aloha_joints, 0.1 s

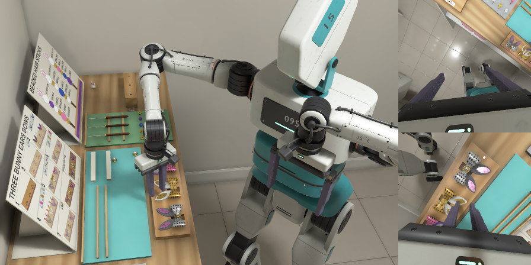R joints 93 74 -108 121 -97 77 -28, 364 -329 61, 0 1 -100, 97 -24 0, 32. L joints 134 37 -98 109 129 -97 72, 347 136 358, 0 0 -100, 0 -100 0, 128. Torso joints 365. Base. Camera 1140 437 1235, -60 -47 -65, -64 77 4
[2.336, 0.648, -1.706, 1.895, 2.253, -1.694, 1.249, 1.00, 1.627, 1.293, -1.881, 2.120, -1.692, 1.339, -0.494, 0.25, 0.365, 0.000, 0.000, 0.000]

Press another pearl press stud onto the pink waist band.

[2.336, 0.647, -1.706, 1.895, 2.252, -1.695, 1.249, 1.00, 1.626, 1.383, -1.876, 2.093, -1.692, 1.350, -0.767, 0.25, 0.365, 0.000, 0.000, 0.000]
